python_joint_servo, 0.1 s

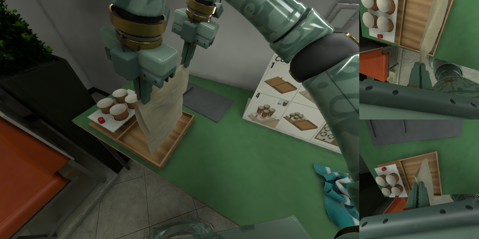R joints 109 22 -66 79 137 -130 144, 574 -91 312, 15 20 -97, -60 -76 -25, 2. L joints 139 13 -95 103 158 -119 89, 410 37 313, 15 18 -97, -59 -77 -23, 2. Torso joints 252. Base. Head -9 49. Camera 180 -12 484, 65 -10 -75, -15 -99 0
right.servo_j([1.896, 0.387, -1.146, 1.383, 2.396, -2.270, 2.512])
right.gripper.move(0.002)
left.servo_j([2.421, 0.233, -1.654, 1.797, 2.752, -2.081, 1.561])
left.gripper.move(0.002)
torso.move(0.252)
base.move(0.000, 0.000, 0.000)
head.move(-0.150, 0.849)

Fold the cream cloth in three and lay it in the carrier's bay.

right.servo_j([1.833, 0.382, -1.139, 1.409, 2.308, -2.222, 2.485])
left.servo_j([2.361, 0.255, -1.669, 1.847, 2.666, -2.041, 1.563])
left.gripper.move(0.000)
